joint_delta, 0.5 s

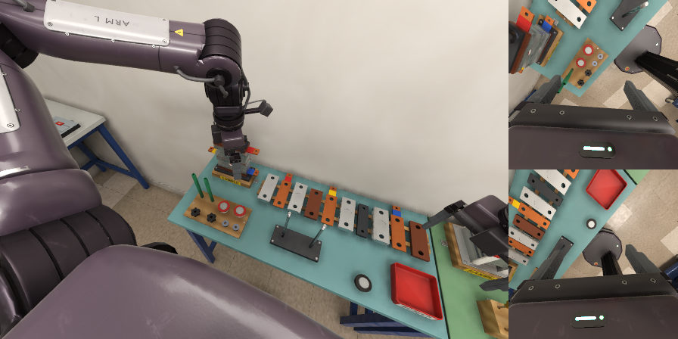R joints 143 52 -136 121 -75 25 10, 417 -258 384, 0 0 -100, -65 -76 0, 110. L joints 144 52 -137 120 -74 26 -81, 417 262 383, 0 0 -100, -76 -64 0, 110. Torso joints 873. Base. Camera 125 37 779, 56 31 -77, 48 -88 0

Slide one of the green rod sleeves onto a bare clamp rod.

R505505500506497500501500 L504503501507498499504500 B570518559
